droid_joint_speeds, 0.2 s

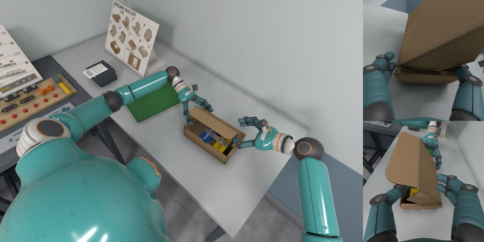R joints 56 60 -29 95 118 -66 27, 507 -127 178, 10 86 -51, 98 1 21, 54, tips 0 -36 146, 12 35 147, -12 35 147. L joints 62 35 -30 63 111 -82 26, 544 60 73, -14 -87 -47, -98 6 18, 117, tips 0 68 146, 12 -67 147, -12 -67 147. Torso joints 476. Base. Camera 58 -219 759, 47 38 -80, 65 -76 2

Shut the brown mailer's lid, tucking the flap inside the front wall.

[0.00, 0.00, 0.00, 0.00, 0.00, 0.00, 0.00, 0.57, 0.000, 0.000, 0.000, 0.000, 0.000, 0.000, 0.000, 0.000, 0.000, 0.01, -0.05, 0.00, -0.06, 0.01, -0.02, -0.03, 0.09, 0.000, 0.000, -0.004, 0.000, -0.003, -0.005, 0.000, -0.003, -0.005, 0.000, 0.000, 0.000, 0.00]
